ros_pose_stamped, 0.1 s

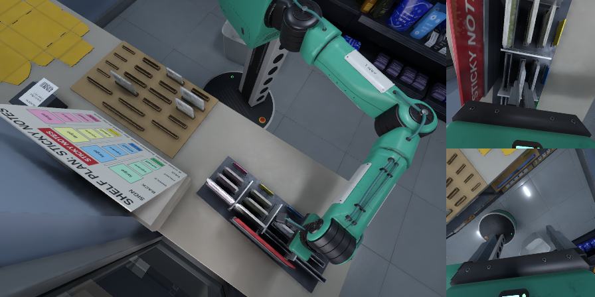R 378 -439 340, 0 0 -100, 0 -100 0, 110. L 385 765 123, 0 0 -100, -94 -33 0, 7. Base. Camera 592 595 795, -23 -24 -94, -86 51 8
right_pose: {position: {x: 0.3775, y: -0.4391, z: 0.3400}, orientation: {x: -1.000, y: -0.001, z: 0.001, w: 0.002}}
right_gripper: {position: 0.1100}
left_pose: {position: {x: 0.3846, y: 0.7654, z: 0.1230}, orientation: {x: 0.817, y: -0.577, z: -0.001, w: 0.001}}
left_gripper: {position: 0.0068}
base: {forward: 0.0000, left: 0.0000, turn_left: 0.000}

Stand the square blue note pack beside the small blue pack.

right_pose: {position: {x: 0.3774, y: -0.4390, z: 0.3400}, orientation: {x: -1.000, y: -0.001, z: 0.001, w: 0.003}}
left_pose: {position: {x: 0.3844, y: 0.7644, z: 0.1227}, orientation: {x: 0.816, y: -0.577, z: -0.001, w: 0.001}}
left_gripper: {position: 0.0000}
